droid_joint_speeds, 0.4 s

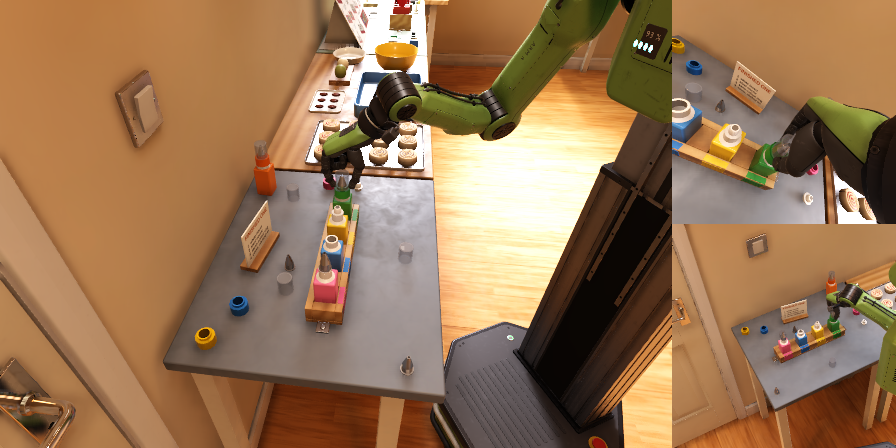R joints 2 22 117 -89 39, 470 -305 126, 1 0 -100, 83 -55 1, 15, tips 14 25 124, 15 63 125, 7 46 62, -10 43 56. Torso joints 803. Base. Camera 738 396 657, -26 -71 -65, -93 36 -2

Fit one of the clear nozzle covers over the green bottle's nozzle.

[-0.02, 0.00, -0.05, 0.09, -0.01, 1.00, 0.000, 0.000, 0.000, 0.001, -0.003, -0.001, 0.000, 0.000, 0.000, 0.000, 0.000, 0.000, -0.001, 0.000, 0.000, 0.000]
